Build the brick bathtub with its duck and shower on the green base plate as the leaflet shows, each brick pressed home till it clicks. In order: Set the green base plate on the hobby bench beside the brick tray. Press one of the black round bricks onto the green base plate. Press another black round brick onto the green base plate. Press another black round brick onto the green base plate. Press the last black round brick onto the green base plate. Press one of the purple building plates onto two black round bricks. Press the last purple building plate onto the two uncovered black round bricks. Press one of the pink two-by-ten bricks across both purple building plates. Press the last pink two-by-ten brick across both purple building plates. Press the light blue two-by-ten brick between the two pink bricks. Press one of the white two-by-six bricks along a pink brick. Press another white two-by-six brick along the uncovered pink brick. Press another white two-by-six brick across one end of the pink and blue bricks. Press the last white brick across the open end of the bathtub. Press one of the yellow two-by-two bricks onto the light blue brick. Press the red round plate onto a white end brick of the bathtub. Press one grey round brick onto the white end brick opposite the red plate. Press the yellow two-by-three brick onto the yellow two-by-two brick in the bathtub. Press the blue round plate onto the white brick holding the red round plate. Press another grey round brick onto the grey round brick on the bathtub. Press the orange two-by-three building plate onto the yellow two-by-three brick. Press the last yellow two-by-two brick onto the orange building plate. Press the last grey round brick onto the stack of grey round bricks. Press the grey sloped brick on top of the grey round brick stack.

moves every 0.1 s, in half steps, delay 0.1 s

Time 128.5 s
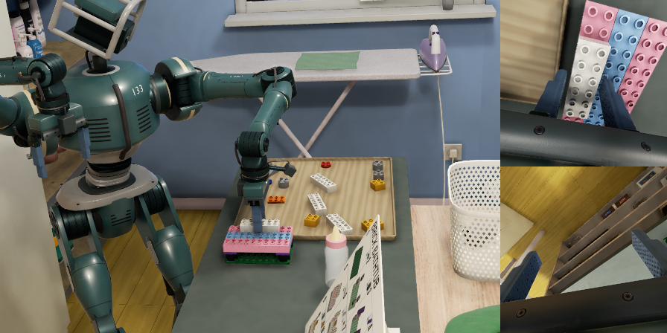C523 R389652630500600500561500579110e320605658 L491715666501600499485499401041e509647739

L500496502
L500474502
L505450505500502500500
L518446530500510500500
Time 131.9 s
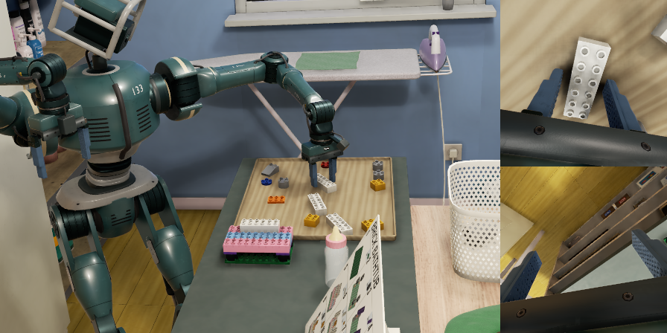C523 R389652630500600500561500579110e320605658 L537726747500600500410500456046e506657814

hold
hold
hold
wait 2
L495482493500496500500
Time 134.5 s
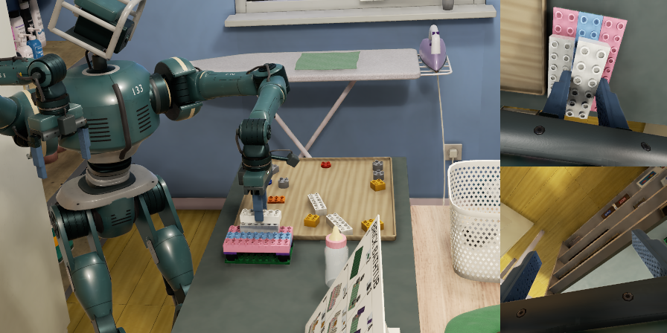C523 R389652630500600500561500579110e320605658 L491705655500600500480500402030e503643730

L491538479
L497524490
hold
hold
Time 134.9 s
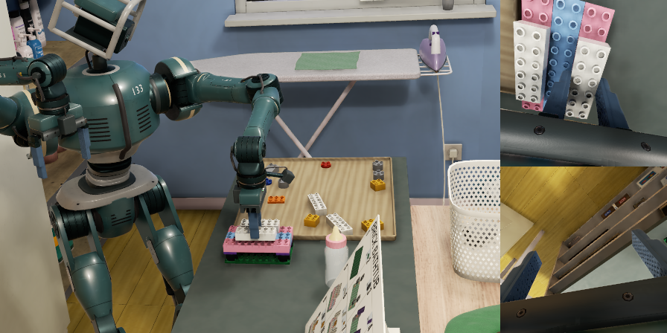C523 R389652630500600500561500579110e320605658 L488712650500600500485500401030e499647724

hold
L500504502498500498500
L500510502
L500512502
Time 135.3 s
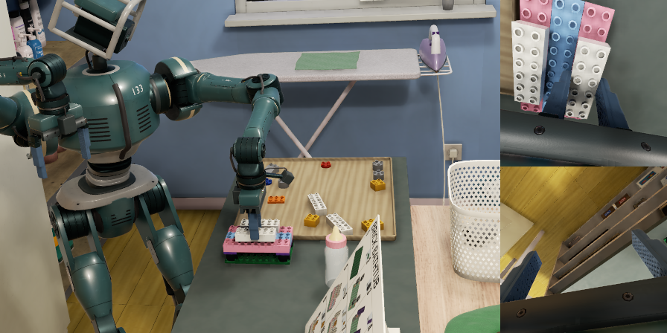C523 R389652630500600500561500579110e320605658 L488713650501600499485499401030e500647724

L502512502
L502522502
L503532504502500500500
L503542506504500499500
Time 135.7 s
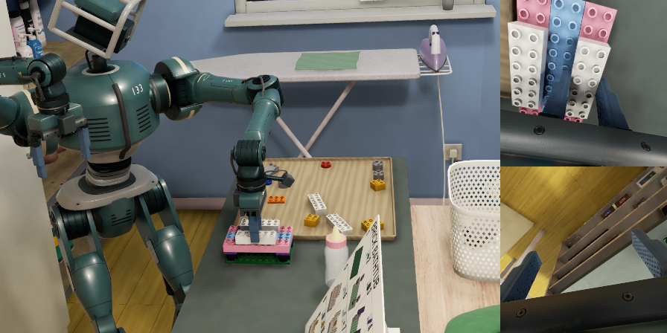C523 R389651630500600500561500579110e320605658 L488714650501600498485499401030e500648725

L503550508506500499500
L503554508
L503552510
L503552510506500499500
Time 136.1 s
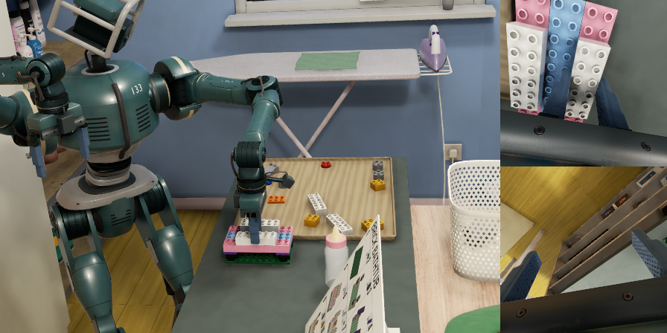C523 R388652631500600500561500579110e320605658 L488715650500600499485499401030e500649724

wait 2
L503526504502500500500
L500504502500500498500
L500500500
L500498500500500498511
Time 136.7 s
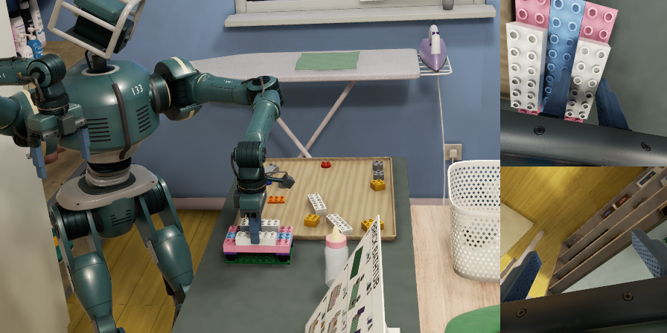C523 R389652630500600500561500579110e320605658 L488715650501600499485499401030e500649725

hold
hold
hold
L500496500
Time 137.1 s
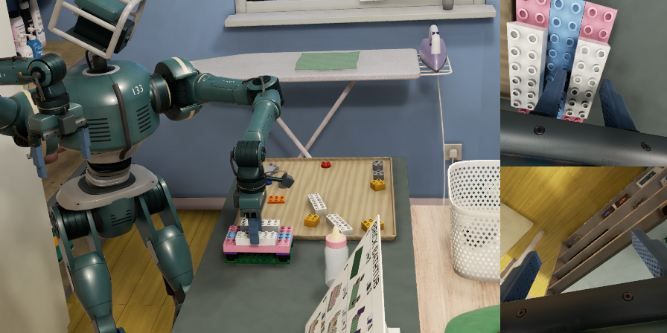C523 R389652630500600500561500579110e320605658 L489715650501600499485499401041e500649725

L500474500
L506450503500504500500
L529444518500516500500
L555454535500532502509
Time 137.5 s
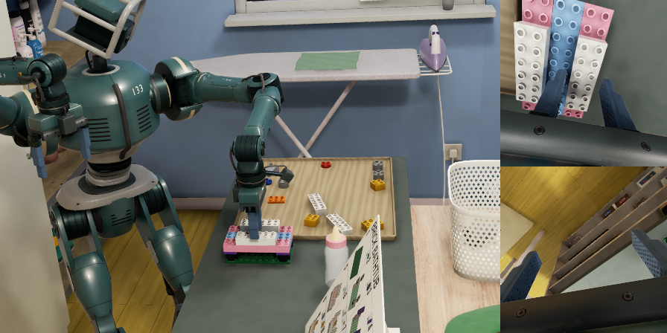C523 R389652630500600500561500579110e320605658 L489710650501600499484499401041e500646725

L583480551500548502500
L603504563500560502500
L612518570500566500500
L612520570500568500500
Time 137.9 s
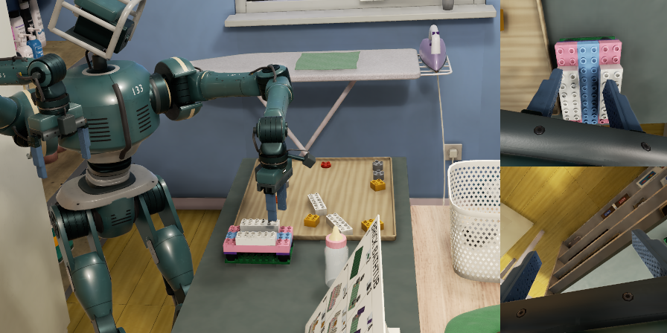C523 R389652630500600500561500579110e320605658 L505704660500600499454499411050e507645736

L612518570502566500500e525512555
L610518568502564500500e518508548
L597522560500558500500
L579526550500548500500
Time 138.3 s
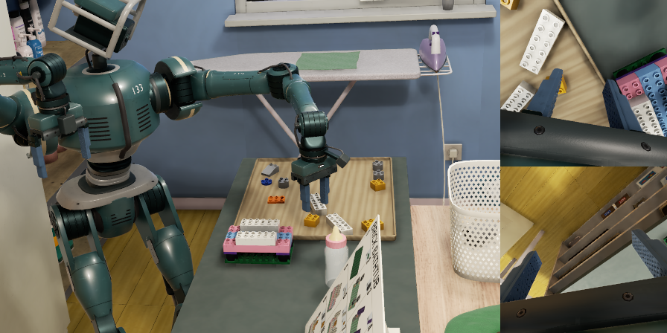C523 R389652630500600500561500579110e320605658 L529708674500600500418499442050e513648749

L555532533500534498500
L531538520500520498500
L513528508
L504512501500502500500
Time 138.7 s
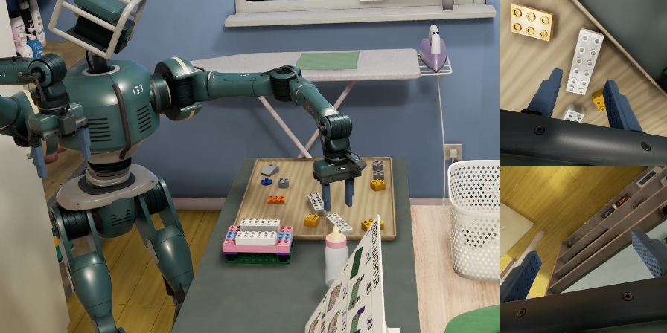C523 R389652630500600500561500579110e320605658 L541715682500600500406500466050e515652753

hold
hold
hold
hold
L497518496500502498500
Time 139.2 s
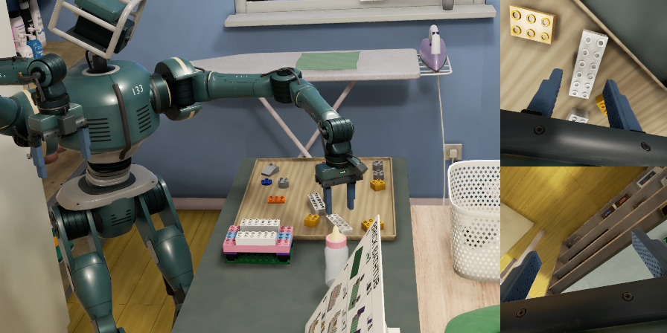C523 R389652630500600500561500579110e320605658 L542716682500600500406500466050e515652753

L497538494502502498500
L497550494
L500546498
L500530500
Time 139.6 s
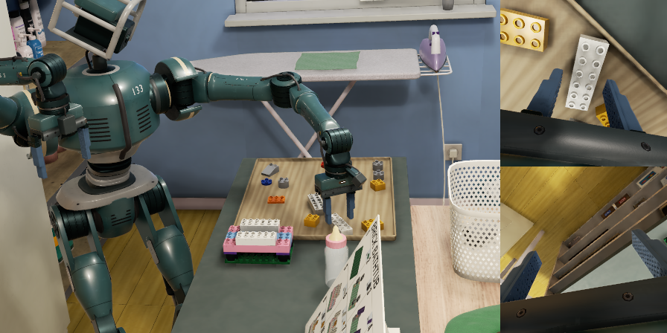C523 R389652630500600500561500579110e320605658 L541724681500600501405501467050e514655751

hold
hold
L500500500500500500469
L500500500
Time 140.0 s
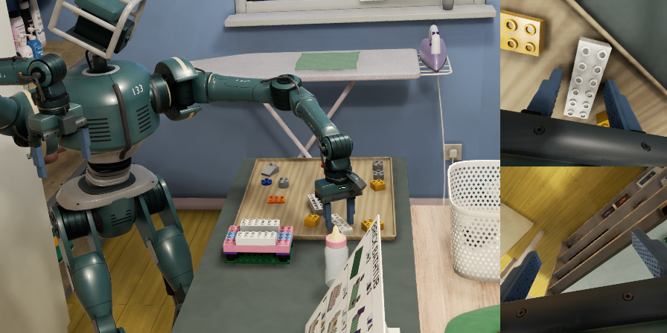C523 R389652630500600500561500579110e320605658 L541726681501600500405501467049e514657751

hold
hold
hold
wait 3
L498478500
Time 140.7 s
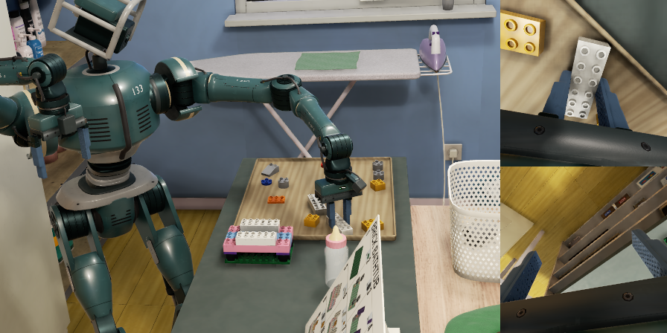C523 R389652630500600500561500579110e320605658 L541727681500600500405501467030e514657750

L496456497500502500500
L480440485500508500500
L459440467500516500500
L430450447500528500500
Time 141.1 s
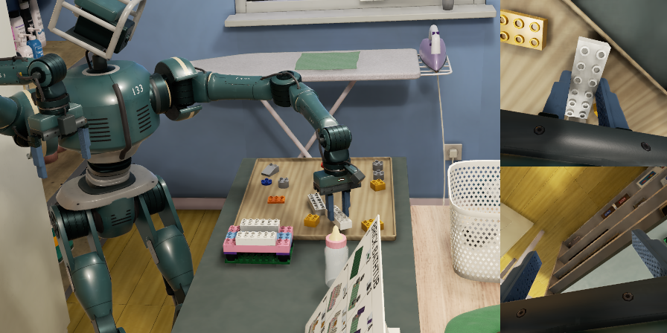C523 R389652630500600500561500579110e320605658 L540719680501600500405501470030e514653751

L410462431500538500500
L399468423500542500500e474478439
L401470422500540500500
L417482434500534500500
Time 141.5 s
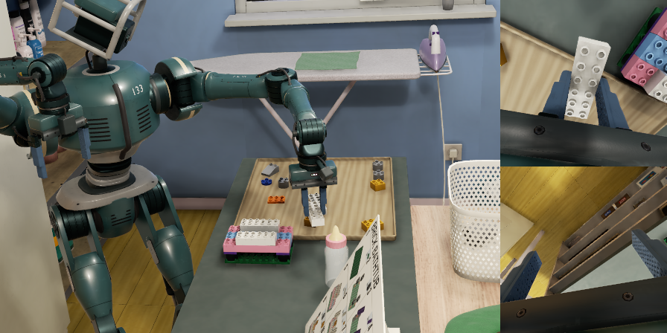C523 R389652630500600500561500579110e320605658 L522710667501600500400501494030e511649742

L435500450500526500500
L459520467500516502500
L477530481500508500500
L491522493500504500500
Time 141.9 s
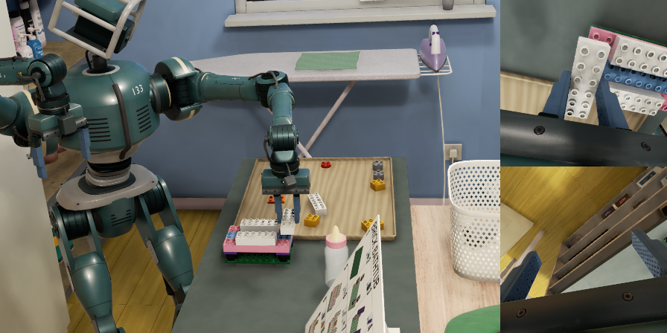C523 R389652630500600500561500579110e320605658 L508709656501600501401501514030e505648731

hold
hold
hold
L496502501
